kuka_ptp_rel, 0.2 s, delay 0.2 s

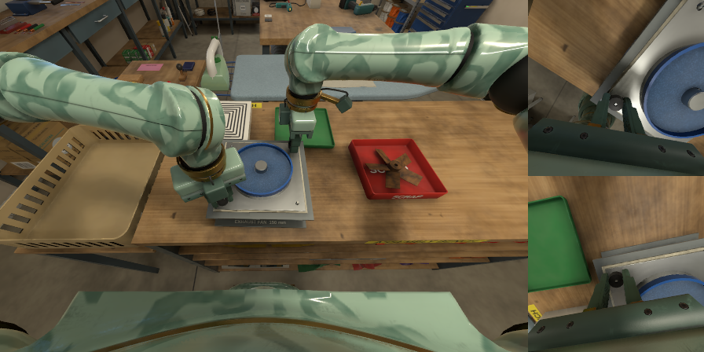R joints 107 24 -99 97 127 -101 13, 490 -79 97, -1 0 -100, -100 -1 1, 23. L joints 105 31 -94 134 125 -104 -20, 328 92 98, 0 0 -100, 41 -91 0, 23. Torso joints 283. Base. Camera 159 -1 445, 55 0 -84, 0 -100 0

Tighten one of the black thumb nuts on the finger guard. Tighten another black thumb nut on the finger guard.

R: PTP_REL {A1 3.64, A2 -1.36, A3 -4.83, A4 -0.32, A5 1.52, A6 4.42, A7 22.80}
R: GRIP(0.0)
L: PTP_REL {A1 -4.23, A2 -0.26, A3 3.83, A4 -0.06, A5 1.26, A6 -5.30, A7 -22.98}
L: GRIP(0.0)
